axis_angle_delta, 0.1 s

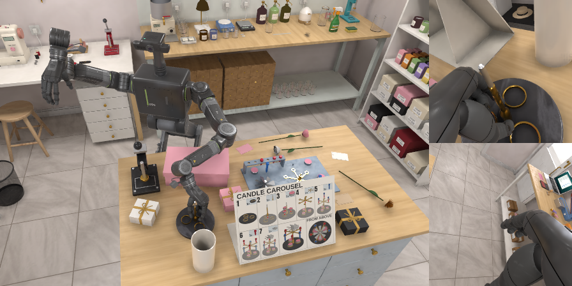R 481 -248 454, 0 0 -100, 100 0 0, 96, tips 15 -12 123, 21 106 124, 4 106 125, -13 107 122, -28 104 102. L 667 358 42, 38 -7 -92, -18 -98 0, 12, tips 15 -27 125, 15 -67 125, 7 -42 72, -10 -41 65, -21 -40 59. Base. Camera 1431 575 1186, -73 -14 -67, -21 98 2

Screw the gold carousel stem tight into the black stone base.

right position: 0.0 0.0 0.0; rotation: 0.96 0.27 0.12 0.1
left position: 0.0 -0.1 0.1; rotation: -0.01 0.03 1.00 22.5; gripper: 1.3; thumb: 0.0 0.1 0.0; index: -0.1 0.1 0.0; middle: 0.0 -0.1 0.2; ring: 0.0 0.1 0.1; little: 0.1 0.0 0.1
base: 0.0 0.0 0.0
